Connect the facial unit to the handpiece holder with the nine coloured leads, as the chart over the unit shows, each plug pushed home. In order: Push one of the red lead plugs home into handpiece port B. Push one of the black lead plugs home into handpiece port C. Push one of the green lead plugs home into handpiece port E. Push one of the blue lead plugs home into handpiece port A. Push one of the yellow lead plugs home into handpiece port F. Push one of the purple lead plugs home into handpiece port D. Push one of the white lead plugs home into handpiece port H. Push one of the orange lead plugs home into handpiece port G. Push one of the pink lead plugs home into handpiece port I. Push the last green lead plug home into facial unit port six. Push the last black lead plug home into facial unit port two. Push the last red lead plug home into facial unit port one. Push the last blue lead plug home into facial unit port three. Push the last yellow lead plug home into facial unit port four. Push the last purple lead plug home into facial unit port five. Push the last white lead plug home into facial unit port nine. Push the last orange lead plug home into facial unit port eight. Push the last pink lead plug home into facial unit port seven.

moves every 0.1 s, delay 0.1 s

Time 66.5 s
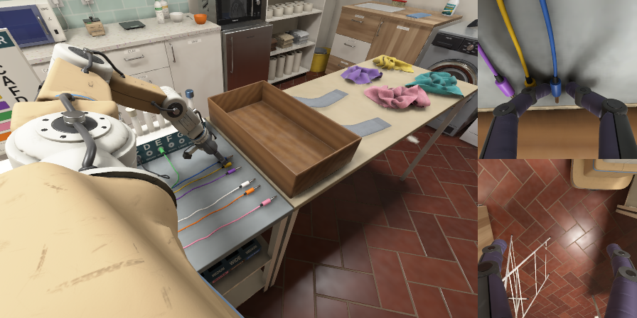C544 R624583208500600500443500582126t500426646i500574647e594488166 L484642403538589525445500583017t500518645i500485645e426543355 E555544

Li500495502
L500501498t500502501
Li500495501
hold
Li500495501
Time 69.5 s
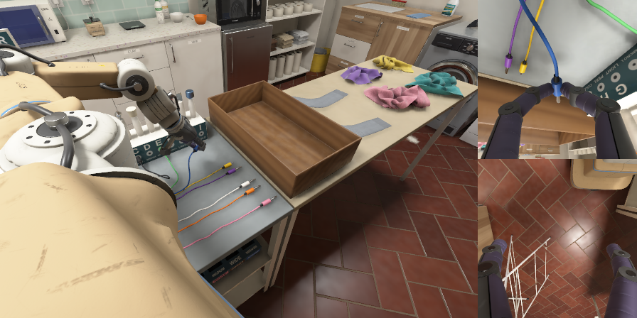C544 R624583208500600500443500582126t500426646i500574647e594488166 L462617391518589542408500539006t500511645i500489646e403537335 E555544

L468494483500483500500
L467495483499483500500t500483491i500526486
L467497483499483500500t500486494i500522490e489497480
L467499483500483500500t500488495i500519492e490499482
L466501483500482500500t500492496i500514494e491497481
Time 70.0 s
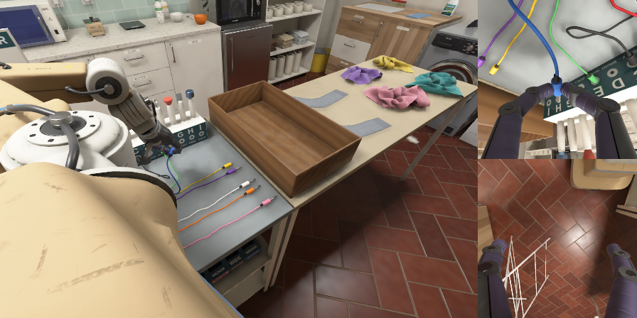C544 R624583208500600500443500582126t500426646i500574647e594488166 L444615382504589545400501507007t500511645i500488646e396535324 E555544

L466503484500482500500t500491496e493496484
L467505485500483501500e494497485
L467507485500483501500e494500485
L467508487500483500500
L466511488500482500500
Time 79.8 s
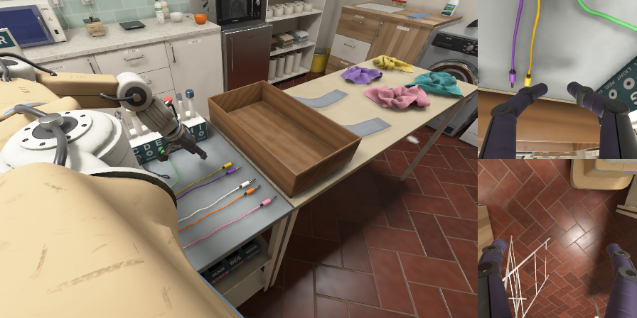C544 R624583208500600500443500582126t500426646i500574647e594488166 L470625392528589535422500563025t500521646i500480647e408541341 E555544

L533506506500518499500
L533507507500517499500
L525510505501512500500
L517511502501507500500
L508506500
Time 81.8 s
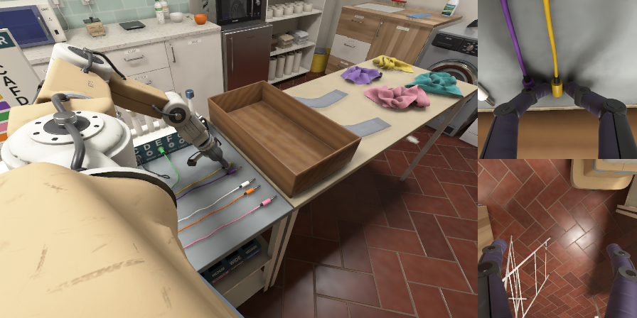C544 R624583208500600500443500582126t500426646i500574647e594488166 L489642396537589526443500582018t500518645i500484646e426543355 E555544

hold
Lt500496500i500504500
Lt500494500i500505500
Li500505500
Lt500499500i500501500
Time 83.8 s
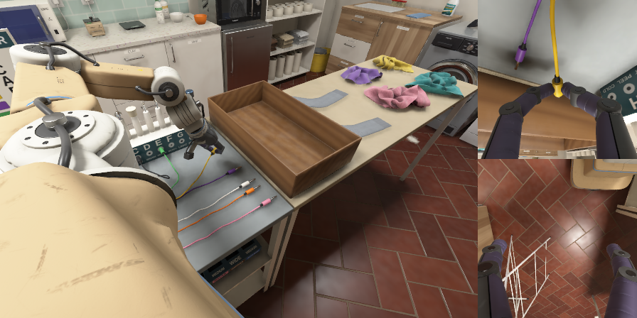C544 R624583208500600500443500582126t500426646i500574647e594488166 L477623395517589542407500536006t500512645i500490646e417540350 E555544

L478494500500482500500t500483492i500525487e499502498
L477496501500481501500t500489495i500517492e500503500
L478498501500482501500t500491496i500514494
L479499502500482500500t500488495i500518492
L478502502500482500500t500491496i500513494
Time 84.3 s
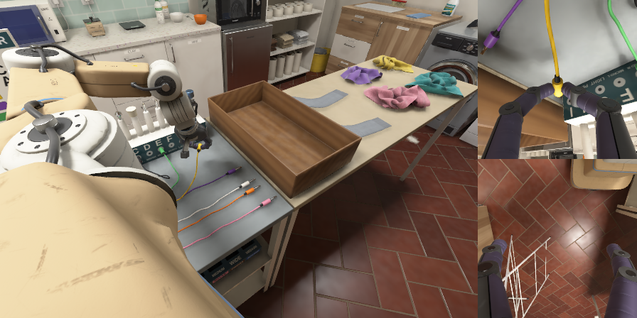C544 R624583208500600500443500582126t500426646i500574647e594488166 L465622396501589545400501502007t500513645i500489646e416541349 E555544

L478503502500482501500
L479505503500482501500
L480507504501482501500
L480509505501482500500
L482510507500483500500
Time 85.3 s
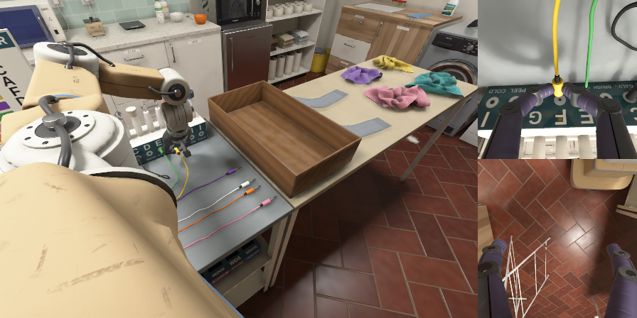C544 R624583208500600500443500582126t500426646i500574647e593488166 L444633404475589537417500444007t500513645i500489646e423541354 E555544

Lt500482491i500526485
Lt500484492i500524487
Lt500490496i500516493
Lt500492496i500513494
hold
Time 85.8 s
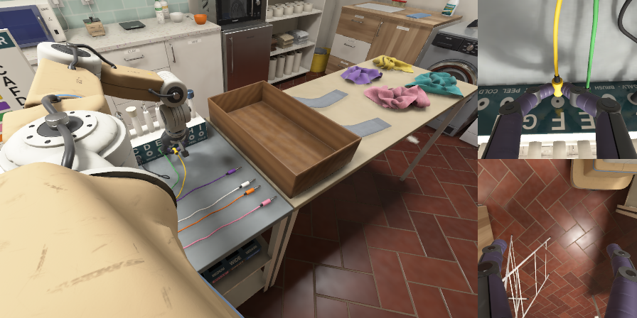C544 R624583208500600500443500582126t500426646i500574647e594488166 L443634406475589537417500444007t500512646i500489646e423541354 E555544

L499498501t500488494i500518491
L498498504500501500500t500487494i500519491
L497498505
L496498504t500487494
L497498503
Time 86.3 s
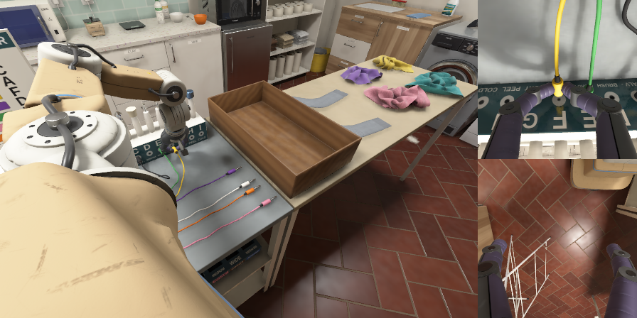C544 R624583208500600500443500582126t500426646i500574647e594488166 L442634408475589537417500445007t500513645i500490646e423541354 E555544

L497498503
L497498503501501500500
L497498503
L496498503t500485493i500521489
L496498504t500482492i500525486
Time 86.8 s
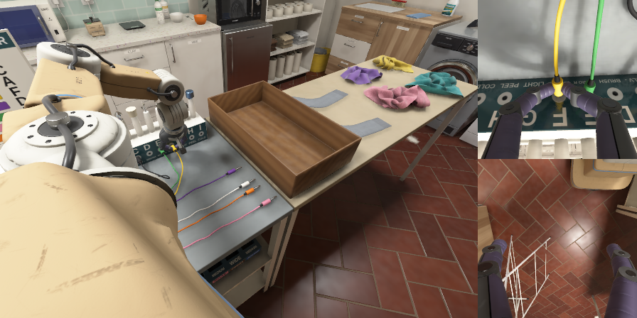C544 R624583208500600500443500582126t500426646i500574647e593488166 L440634410476589538416500446007t500513645i500490646e423541354 E555544

Lt500480490i500529483
L498499502t500477488i500532480
Lt500475486i500536477
L498499501t500472484i500539473
hold
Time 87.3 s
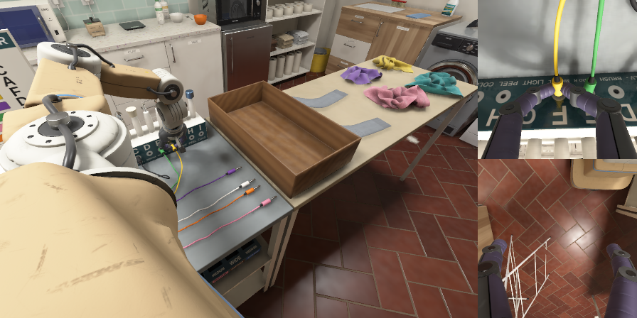C544 R624583208500600500443500582126t500426646i500574647e593488166 L440634411476589538416500446005t500512645i500490645e423541354 E555544

Lt500485493i500521489
Lt500501500i500500501
L499499500t500503500i500498500
Lt500504500i500496500
Lt500505500i500494500
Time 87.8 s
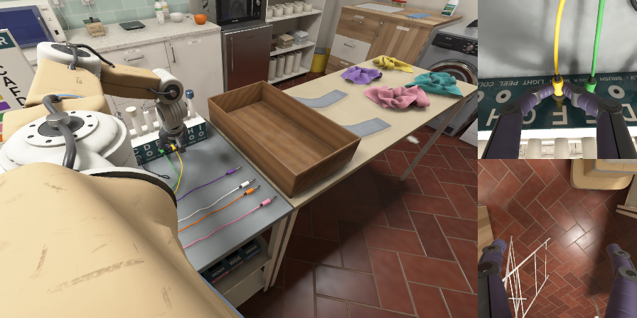C544 R624583208500600500443500582126t500426646i500574647e594488166 L440634411476589538416500446010t500515645i500488646e423541354 E555544

Lt500506500i500493500
Lt500503501
Li500497500
hold
hold
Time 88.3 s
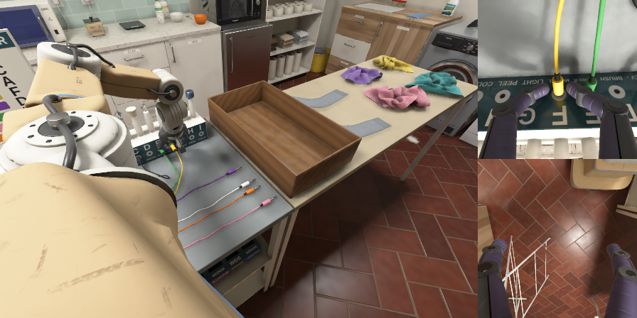C544 R624583208500600500443500582126t500426646i500574647e594488166 L440634411475589538416500446022t500520646i500481646e423541354 E555544

L500499498500499500500
L500501497
L500501498500499500500
L500499498500499500500
hold
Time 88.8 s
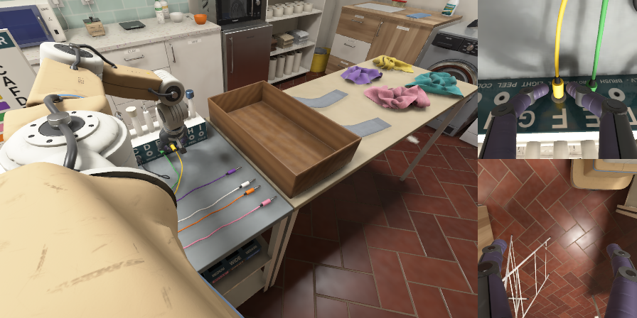C544 R624583208500600500443500582126t500426646i500574647e594488166 L440635410475589538417500444022t500520646i500481646e424542354 E555544

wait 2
Lt500494500i500504501
hold
Lt500494500i500504500
Lt500495500i500506500
Lt500498499i500502499
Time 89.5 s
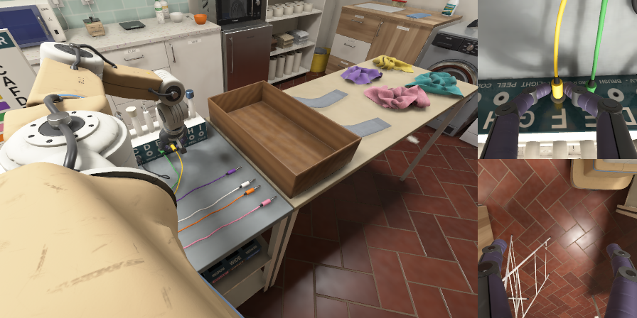C544 R624583208500600500443500582126t500426646i500574647e594488166 L440635410475589538417500444013t500514647i500485647e424542354 E555544

Lt500493497i500511496
Lt500485493i500521490
L500499499t500481490i500527486
L500498499499500499500i500526486
L499497499496500498500t500481491i500527486
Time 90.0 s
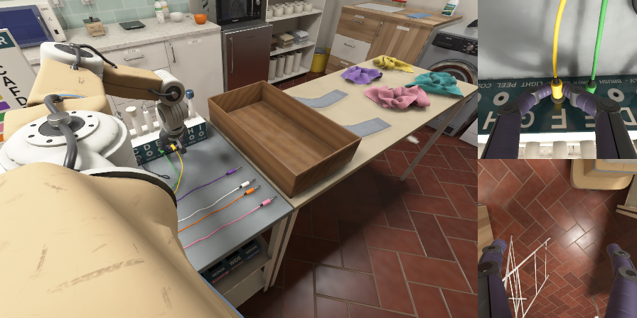C544 R624583208500600500443500582126t500426646i500574647e594488166 L440635410475589537417500444008t500512645i500487646e424542354 E555544

L498497501495500497500i500528485
L497498504t500481491
L495499506
L493499508
L493499508
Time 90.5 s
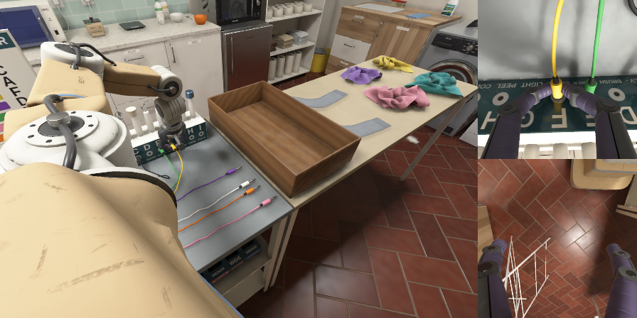C544 R624583208500600500443500582126t500426646i500574647e593488167 L439634412478592532417500444008t500512645i500488646e424542355 E555544

L494499508
L496500505
L499499501
L500498499
L500498498
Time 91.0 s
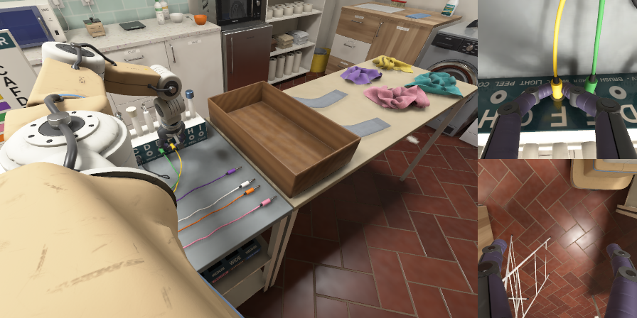C544 R624583208500600500443500582126t500426646i500574647e594488166 L439634412478592533417500444008t500512646i500488646e424542355 E555544

L501498498
hold
hold
Lt500490496i500515494
L500498499t500500499i500501500
Lt500502500i500498500
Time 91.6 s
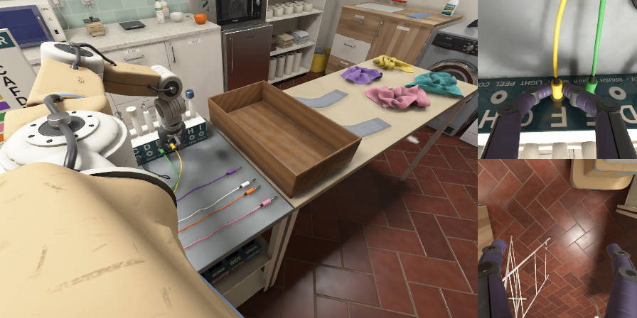C544 R624583208500600500443500582126t500426646i500574647e594488166 L439634412478592533417500444010t500513646i500487646e424541354 E555544

Lt500504500i500496500
hold
hold
Lt500501500
L500495498t500504500i500496500
L501484497500501500500
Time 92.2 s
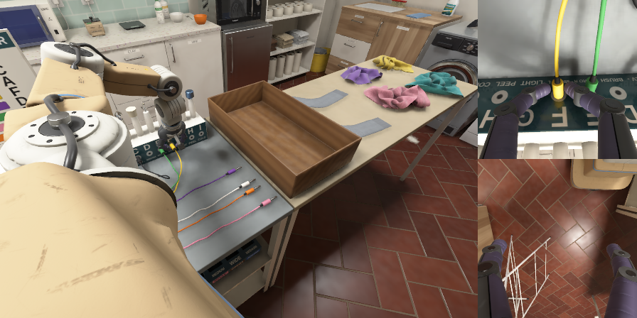C544 R624583208500600500443500582126t500426646i500574647e594488166 L439634412478592533417500444018t500517646i500484646e424541354 E555544

L503476495500504500500
L508476492501510500500
L512481489501515501500
L516487488501518501500e489502491
L519491487500518500500e492503493
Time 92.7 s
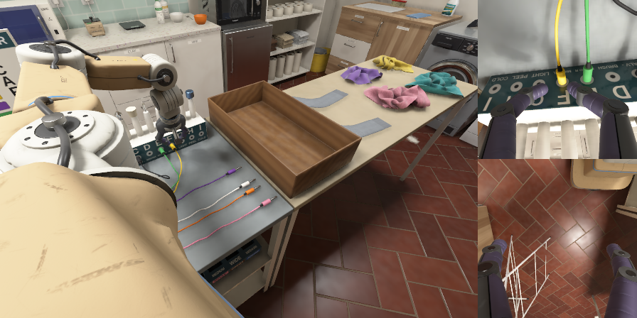C544 R624583208500600500443500582126t500426646i500574647e594488166 L444624408483591537409500459025t500521646i500480646e417540350 E555544

L520494487500518500500e495501495
L519496488501518500500e495500495
L520496488501518500500e495500496
L520497488500517500500e497501498
L521498489500518500500
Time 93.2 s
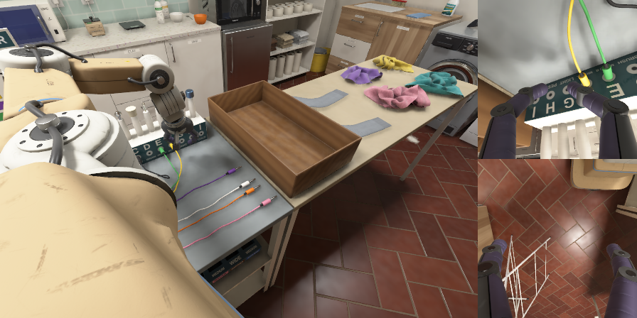C544 R624583208500600500443500582126t500426646i500574647e594488166 L455622402497591542400500493025t500521646i500480646e414541347 E555544

L521499489501518499500
L520499489501518499500
L520499489500518499500
L521500489500518499500
L521501489501518499500
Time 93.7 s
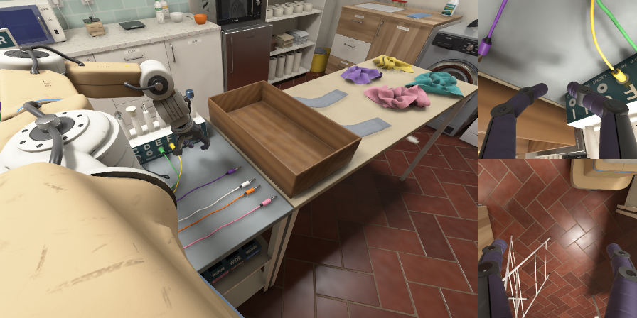C544 R624583208500600500443500582126t500426646i500574647e594488166 L467622397511590541404500527025t500521646i500480646e413541346 E555544

L520501490501518500500
L520501490501518500500
L521502490500518499500
L521503490500518499500
L520504490501518499500
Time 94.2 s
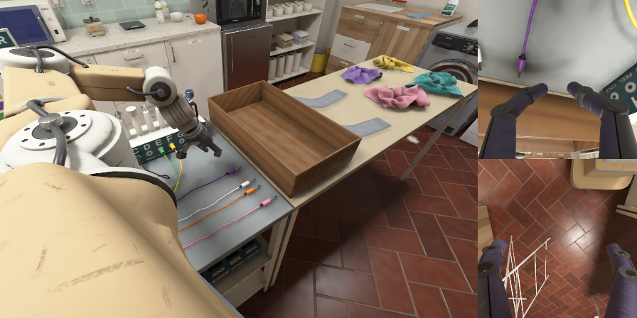C544 R624583208500600500443500582126t500426646i500574647e594488166 L479624392525590536419500558025t500521646i500480646e415541348 E555544

L520505491501518499500
L520507491500518499500
L517509492500516499500
L512511495500512499500
L507510496500507499500
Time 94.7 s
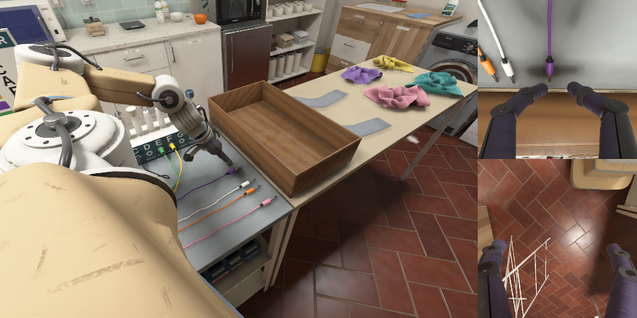C544 R624583208500600500443500582126t500426646i500574647e593488166 L490629388536589527441500581025t500521646i500480646e419541351 E555544

L503505497
hold
hold
L501508500t500498500i500501500
L504518501t500496499i500504499
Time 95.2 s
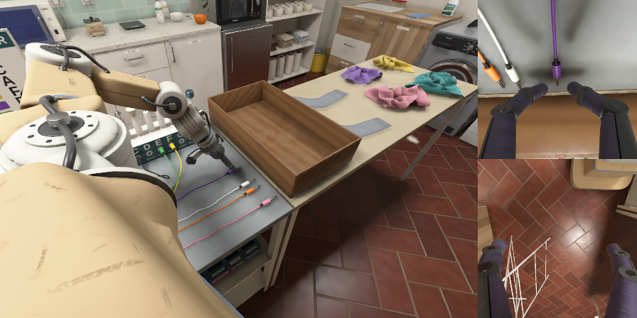C544 R624583208500600500443500582126t500426646i500574647e593488166 L491632387538589525444500583025t500521646i500480646e421541352 E555544

L503519500t500499500i500500501
L500516499t500495498i500507498
L500511499501500500500t500501501i500500501
L500507498t500501501
Li500497501
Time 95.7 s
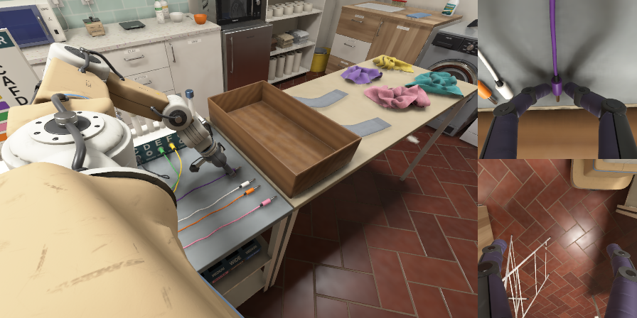C544 R624583208500600500443500582126t500426646i500574647e593488166 L493642388538589525444500583017t500517646i500484646e425543355 E555544

L499501498
Lt500502500
Li500498501
Lt500496501i500503501
Lt500497501
Lt500496500i500504500
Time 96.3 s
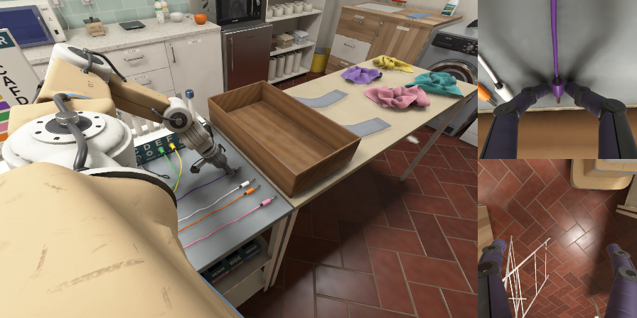C544 R624583208500600500443500582126t500426646i500574647e593488166 L493642388538589526444500583017t500517647i500484647e425543355 E555544

L499502499t500494500i500506500
Li500506500
Lt500495500i500502500
Lt500492496i500511495
Lt500485492i500522488
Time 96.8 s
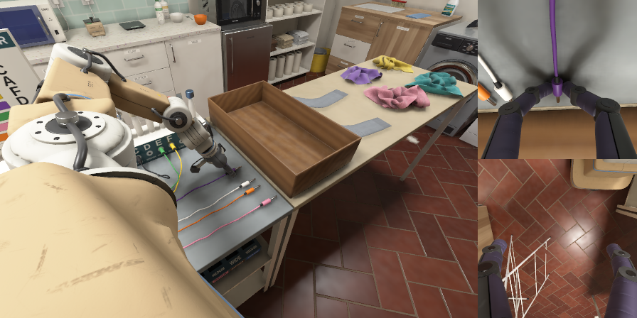C544 R624583208500600500443500582126t500426646i500574647e594488166 L493642388538589526444499583010t500513647i500487647e425543355 E555544

L499501498t500479488i500531482
L499493498499499500500i500529483
L498484497499496500500t500480490i500529484
L496474497500490500500t500483492i500526487
L494468497500484500500t500489496i500517493
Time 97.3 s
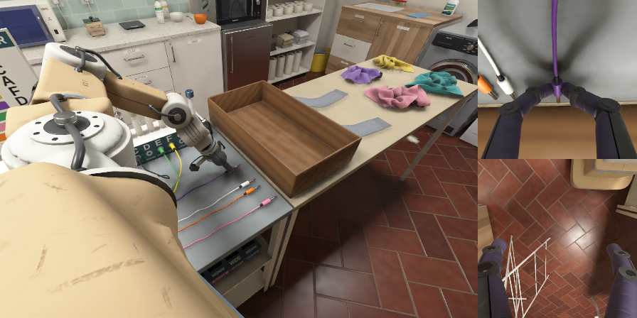C544 R624583208500600500443500582126t500426646i500574647e593488166 L492636387536589528438500579007t500512645i500489646e422542353 E555544

L490467497500481500500t500488495i500519491
L486470496500481500500t500485493i500522489
L482474496500482501500t500483492i500525487e490502492
L478476496500481501500t500481490i500527485
L475479495500481500500t500480490i500529484
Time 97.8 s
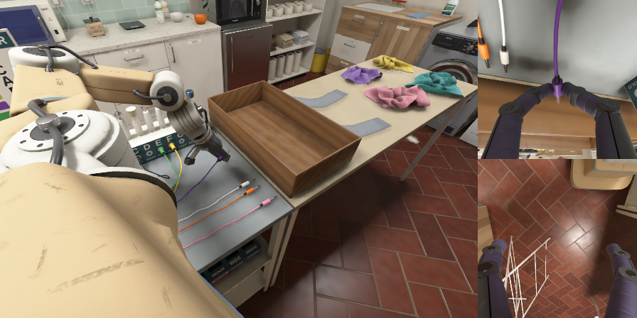C544 R624583208500600500443500582126t500426646i500574647e593488166 L483621386524589539415500552007t500512646i500489646e415541348 E555544

L472484495500482501500
L470486496500481501500t500480490
L470489496500481500500
L469493496500481500500
L468496496500481501500e496492495
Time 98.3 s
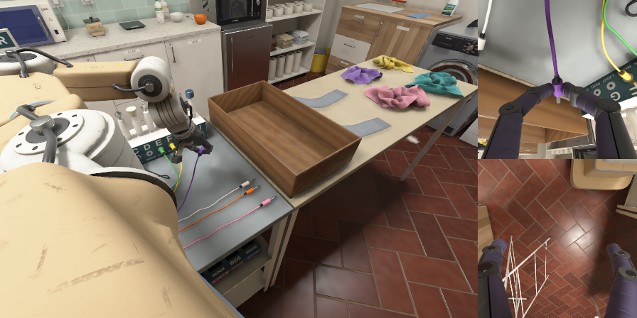C544 R624583208500600500443500582126t500426646i500574647e594488166 L467615384510589545402501520006t500512645i500489646e409541343 E555544

L468499496500481501500e497485496
L469502497500481500500t500482491i500526486e496486496
L469504498500482500500t500488495i500517492e497488497
L469506499500481501500t500491496i500513494e500488499
L470509500500481501500e501491500
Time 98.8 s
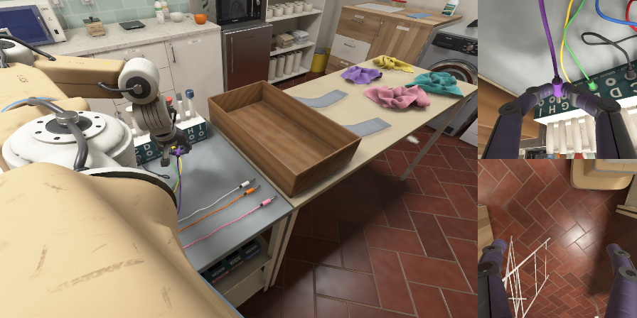C544 R624583208500600500443500582126t500426646i500574647e594488166 L449617384493589545401500484007t500512646i500489646e407534340 E555544

L471511501500482500500e502494502
L472514502500481500500e502499502
L474516503500482500500
L476519506500483500500t500489496i500515494
L477521509500484501500t500487495i500518492
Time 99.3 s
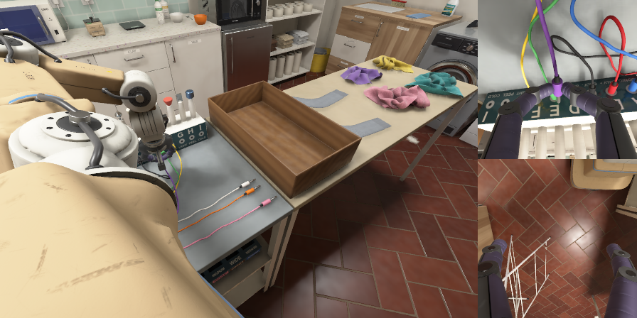C544 R624583208500600500443500582126t500426646i500574647e594488166 L434627386478589539413500451008t500512646i500489646e408534342 E555544

L482519511500491500500t500485493i500521490
L486515511t500483492i500524488
L492507506501500500500t500482490i500527485
L498500501t500480489i500530483
L500498499t500482491i500526486
